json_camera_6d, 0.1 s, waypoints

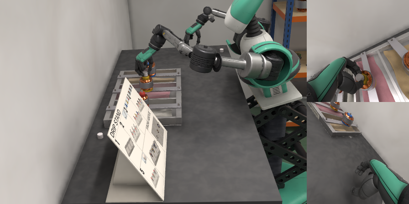R 245 -354 2278, 6 88 48, -95 20 -25, 42, tips 15 18 124, 23 76 126, 6 76 125, -10 40 66, -21 39 60. L -40 -144 1800, 11 87 48, 97 -19 12, 16, tips 15 -31 124, 23 -62 125, 6 -61 125, -10 -43 56, -22 -42 51. Base. Camera 845, -7 -88 -46
{"right": {"position": [0.245, -0.354, 2.278], "rotation": [0.313, 0.438, -0.843, -0.948, 0.198, -0.249], "gripper": 0.042, "thumb": [0.015, 0.018, 0.124], "index": [0.023, 0.076, 0.126], "middle": [0.006, 0.076, 0.125], "ring": [-0.010, 0.040, 0.066], "little": [-0.021, 0.039, 0.060]}, "left": {"position": [-0.040, -0.144, 1.800], "rotation": [-0.198, -0.456, 0.867, 0.974, -0.191, 0.122], "gripper": 0.016, "thumb": [0.015, -0.031, 0.124], "index": [0.023, -0.062, 0.125], "middle": [0.006, -0.061, 0.125], "ring": [-0.010, -0.043, 0.056], "little": [-0.022, -0.042, 0.051]}, "base": [0.000, 0.000, 0.000]}

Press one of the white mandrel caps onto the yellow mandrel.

{"right": {"position": [0.245, -0.354, 2.277], "rotation": [0.313, 0.438, -0.843, -0.948, 0.198, -0.249], "gripper": 0.042, "thumb": [0.015, 0.019, 0.124], "index": [0.023, 0.076, 0.126], "middle": [0.006, 0.076, 0.125], "ring": [-0.010, 0.040, 0.066], "little": [-0.021, 0.039, 0.059]}, "left": {"position": [-0.040, -0.146, 1.799], "rotation": [-0.199, -0.457, 0.867, 0.975, -0.178, 0.130], "gripper": 0.000, "thumb": [0.018, -0.058, 0.113], "index": [0.021, -0.047, 0.120], "middle": [0.006, -0.050, 0.120], "ring": [-0.011, -0.043, 0.056], "little": [-0.022, -0.042, 0.051]}, "base": [0.000, 0.000, 0.000]}
